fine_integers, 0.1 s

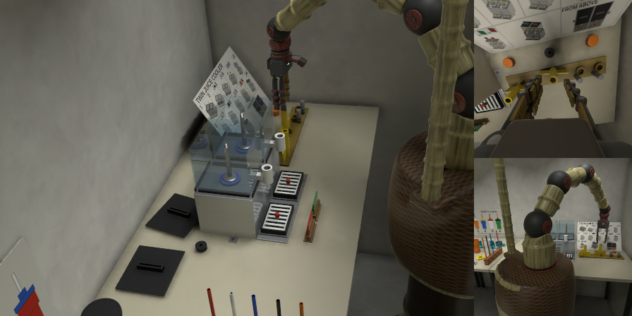R 736 50 151, 0 0 -100, 50 -87 0, 50. Base. Camera -666 1104 1164, 70 -42 -58, -57 -82 -10
73608,4965,15057,-30338,-8043,43,5003,0,0,0

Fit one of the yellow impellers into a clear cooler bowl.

73601,5010,15060,-30357,-8047,8,5000,12,6,0
